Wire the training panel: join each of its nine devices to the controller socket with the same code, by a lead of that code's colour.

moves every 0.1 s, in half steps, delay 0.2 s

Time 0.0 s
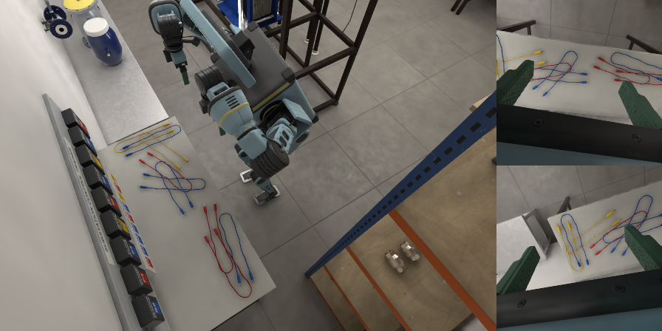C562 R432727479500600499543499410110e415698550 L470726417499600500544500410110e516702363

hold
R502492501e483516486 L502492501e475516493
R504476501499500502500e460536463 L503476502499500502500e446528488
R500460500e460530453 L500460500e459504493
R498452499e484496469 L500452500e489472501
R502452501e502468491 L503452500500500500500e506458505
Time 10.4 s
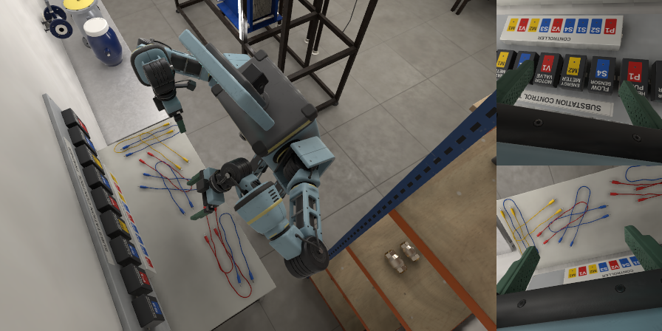C562 R437715411503600498549497413110e408697474 L453727339429570486519500402110e540715292

R528502494495512478500e497504513
R532500492494514475500e495508509 L500500500
R537498491494516469500e494510513
R542494490495518465500e495508519
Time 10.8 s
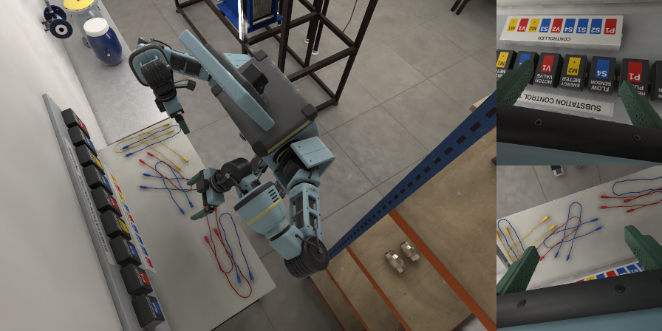C562 R442715410516598494543488410110e407698476 L453727339429570486519500402110e540715292

R542490490497520459500e494512521
R546482488496522456500e495510519
R546476488499526453500e494514518
R545466485501528447500e494514523
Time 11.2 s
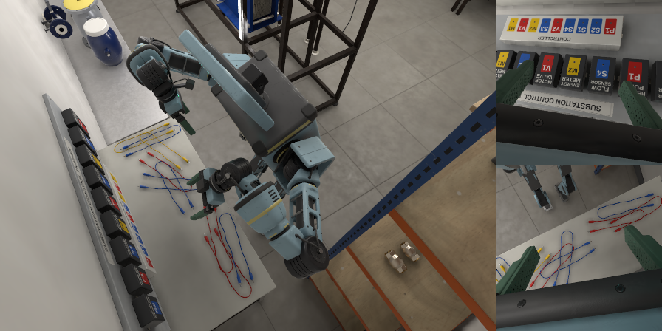C562 R449714408536593488529477407110e406700480 L453727339429570486519500402110e540715292

R542458482504532444500e494514526
R535448482506534441500e494516526
R527438478510536436500e493520528
R517434475513536432500e493522528
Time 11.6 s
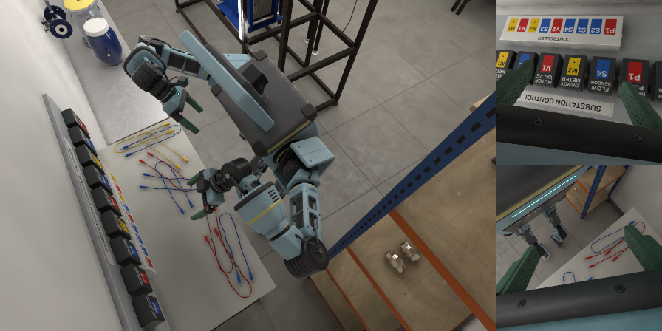C562 R460707404566571476495472404110e405702484 L453728339430570486519500402110e540715292

R504426472517538427500e495520532
R488422470520538424500e498516532
R469420468523540419500e497522533
R449422465526540416500e498522532
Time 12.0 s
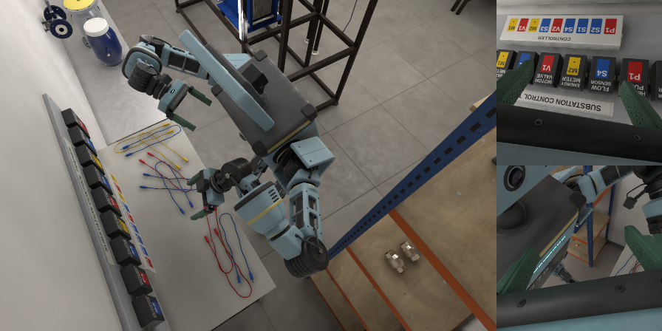C562 R464693399585535460460493409110e404706490 L453727339429570486519500402110e540715292

R431428465528538413500e500520536
R411440465531538410500e501520534
R392454465533538406500e501522537 Le498504499
R375474467536538403500e501524534
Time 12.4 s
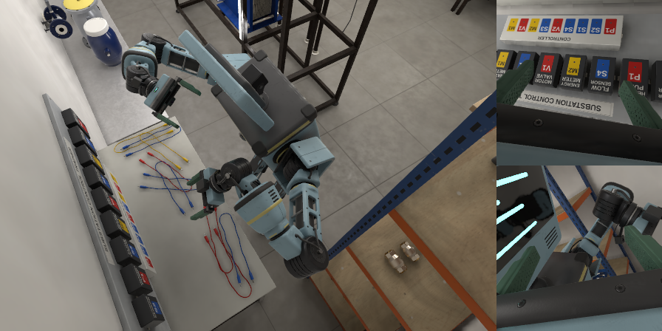C562 R453676392578493438446541427110e404710497 L453727339430570486519500402110e540715292

R362494472536536401500e503524535
R354514481534536399500e506518538
R351542489536536396500
R353570498536534396500
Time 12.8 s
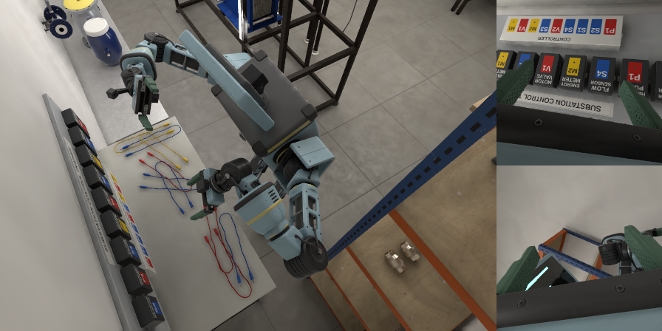C562 R428670385543468416477586455110e404714505 L453727339429570486519500402110e539715292

R362590510534534396500
R373614522535536395500
R391634534535536395500
R411630544532536408500e509524530
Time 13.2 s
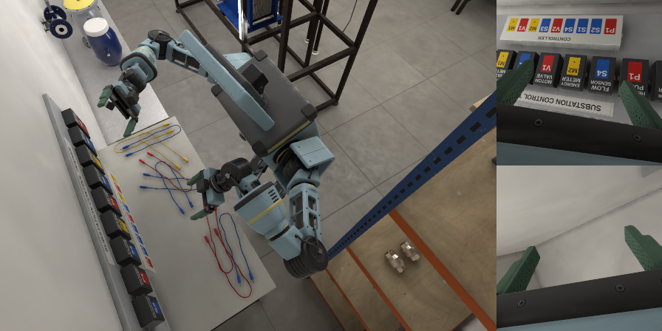C562 R396684385496477403541589477110e406718512 L453727339429570486519500402110e539715292

R422608553532538434500e509516525
R434582557532536454500e508508519
R446570565533534462500e508506516
R458572569534532463500e506506512
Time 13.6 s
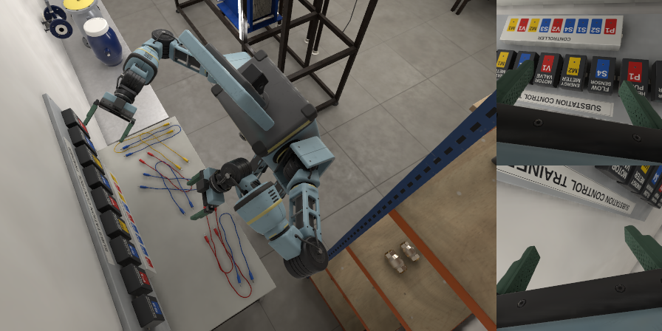C562 R376710394465514407583551477110e408722519 L453727339429570486519500402110e539715292

R468570572533530465500e507500513
R479570575531528464500e507504513
R490560577530524465500e507504513
R500558577532522466500e507502513
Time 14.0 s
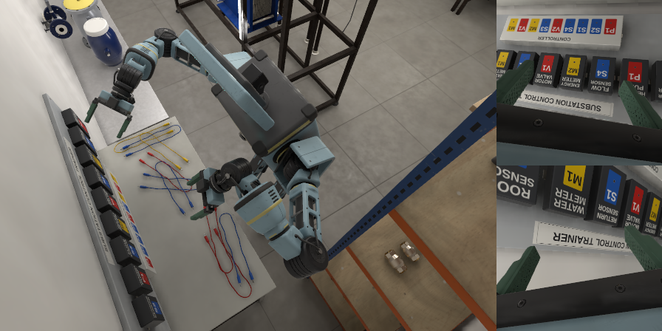C562 R367726409453546424588533466110e410723522 L453728339430570486519500402110e539715292

R507554577530520468500e505506509
R514546575529518470500
R521540573529516470500
R524534570528514471500
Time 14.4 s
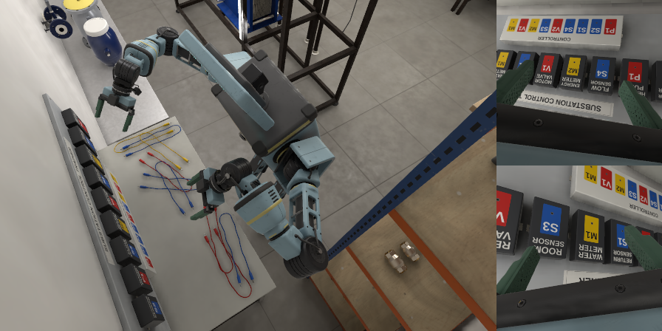C562 R366738425457572445588519457110e412725525 L453727339430570486519500402110e539715292

R526530567527512473500
R527524565524512476500
R528518561521510476500e503508505
R529514556520508478500
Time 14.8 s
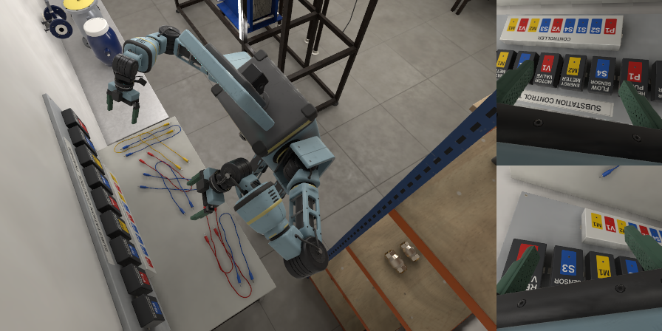C562 R371745439468587463587511451110e413725528 L453727339429570486519500402110e540715292

R526512551521506481500
R525508546518506484500
R523506541515504484500
R520504536514504486500
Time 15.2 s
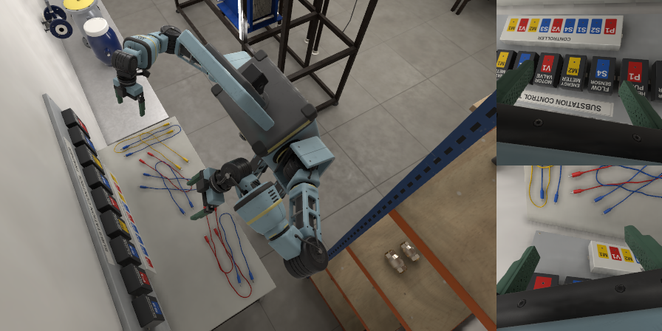C562 R377749453483597481584504446110e414726530 L453727339429570486519500402110e539715292

R516502531512502489500
R514500524510502490500
R512500520509502492500
R509500515
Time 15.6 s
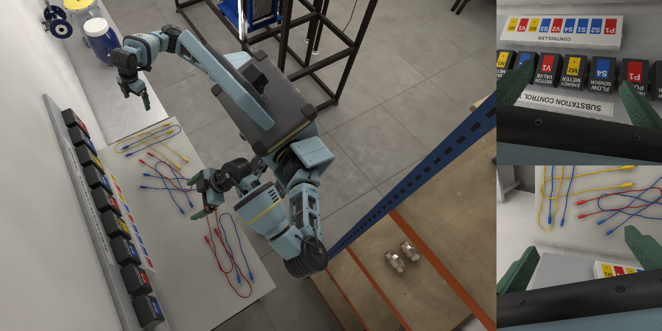C562 R381750460492599490583501444110e415726531 L453727339429570486519500402110e539715292

R505500509502500497500
hold
hold
L501502498500500500460
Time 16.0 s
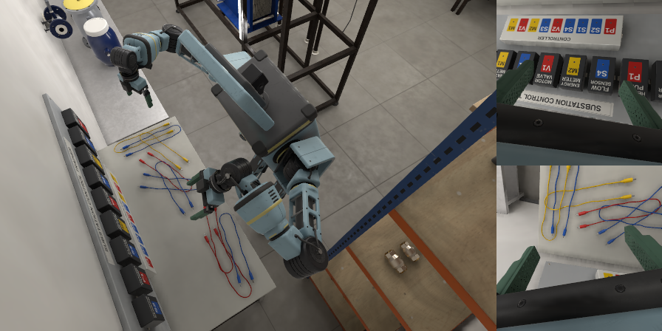C562 R384750464496600495583500444110e416726531 L453727339429570486519500402110e539715292

L502512491501500498460
L504528482501498498460
L506554464501484496460
L509576446502466491460
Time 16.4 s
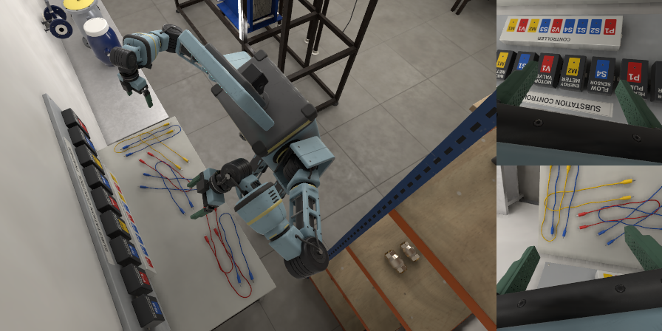C562 R384750464497600495583500444110e415726531 L453728338430570486519500402093e540716292

L521598435503448490460
L533612432505436491460
L545618434506430492471
L551616439507428491500e495536496
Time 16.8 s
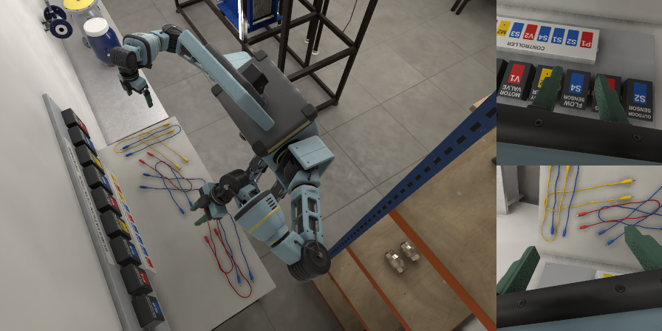C562 R384750464497600495583500444110e415726531 L455744328438574473541500409036e542722290

L559618445507428491500e497536498
L564614451508430493500e504542498
L571614459509430495500e508546499
L575614463510432497500e517544501
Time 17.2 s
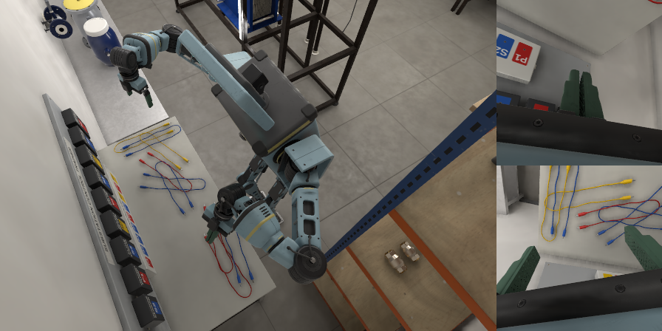C562 R384750464497600495583500444110e416726531 L464766316460578452577500436003e542731289

L577614467510432497500
L578612470508432499500
L574612472508432499500
L571610475507438501521
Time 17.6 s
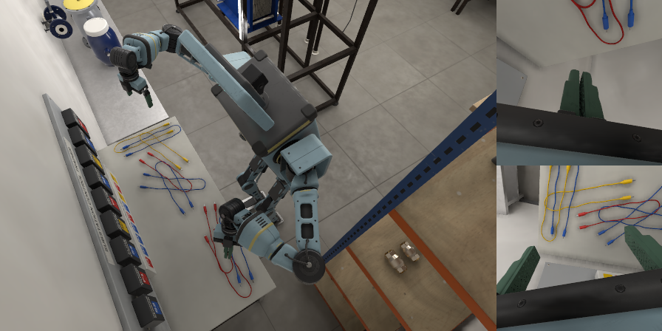C562 R384750464497600495583500444110e415726531 L480791307489583445598501482003e546740289

L560596479506456502500
L545578485504474501500e525514504
L529556490
L515534494
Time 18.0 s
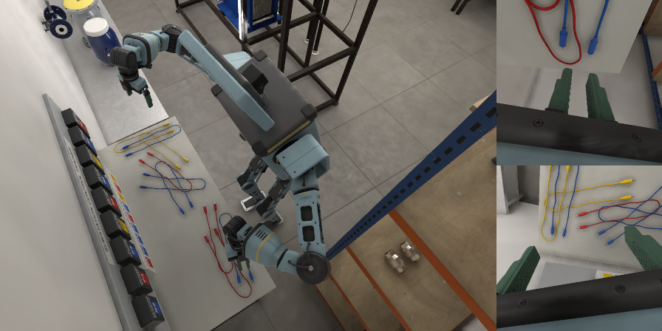C562 R384750464497600495583500444110e415726531 L497817300516586451595500531024e552749290

L507516498502500501500
L501504498
hold
hold
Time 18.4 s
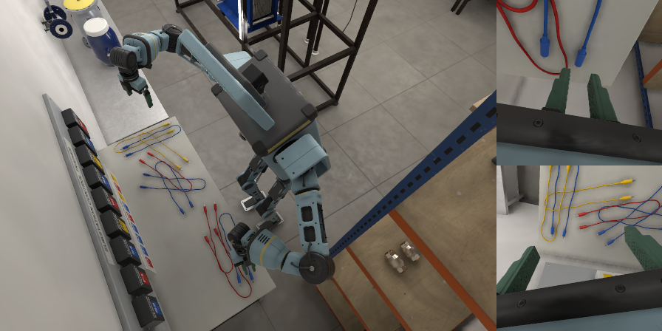C562 R384750464497600495583500444110e416726531 L501825298518586453594500535024e555750291

hold
hold
hold
L499500502
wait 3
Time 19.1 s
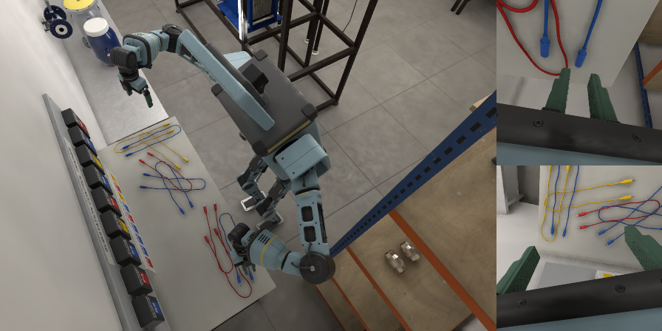C562 R384750464497600495583500444110e416726531 L501825298517587453593500536024e555750291

L501508496
L503516492500502500500
L504526488
L506532487500502500500
L504534488500502500500
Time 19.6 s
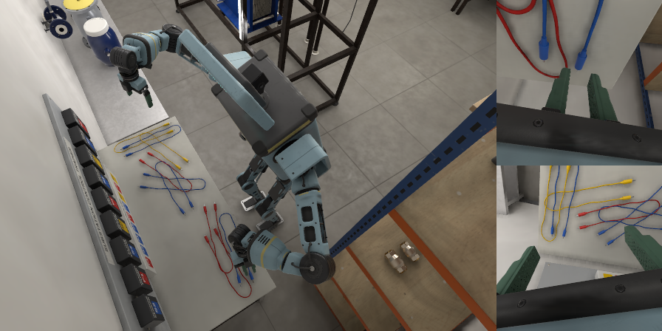C562 R384750464497600495583500444110e416726531 L501827298517587453594500535024e555751291

L502534491
L501528496
L501520498
hold
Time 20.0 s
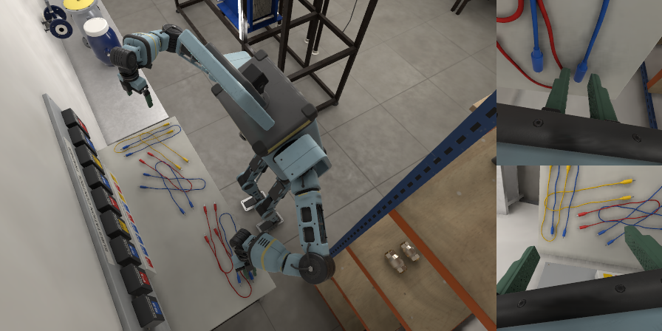C562 R384750464497600495583500444110e416726531 L502835295517587453594500534024e555753292

hold
L500502500500500500476
hold
hold
